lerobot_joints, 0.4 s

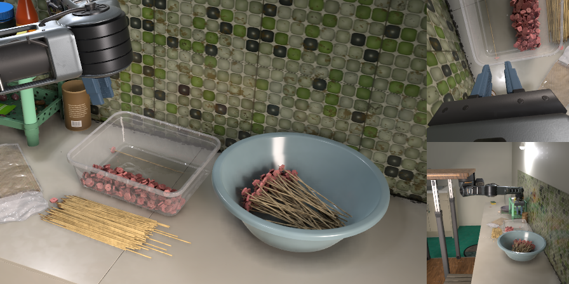R joints 56 98 -97 103 -95 95 141, 829 -150 151, -2 -31 -95, -100 8 0, 28. Torso joints 241. Camera -209 -782 794, 80 28 -53, 36 -93 5
{"j1.pos": 56.1, "j2.pos": 98.4, "j3.pos": -97.0, "j4.pos": 103.4, "j5.pos": -94.9, "j6.pos": 95.1, "j7.pos": 141.1, "grip.pos": 30, "t1.pos": 240.7}

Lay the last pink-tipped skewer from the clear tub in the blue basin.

{"j1.pos": 52.7, "j2.pos": 91.8, "j3.pos": -103.6, "j4.pos": 101.9, "j5.pos": -101.7, "j6.pos": 90.1, "j7.pos": 144.1, "grip.pos": 30, "t1.pos": 240.8}
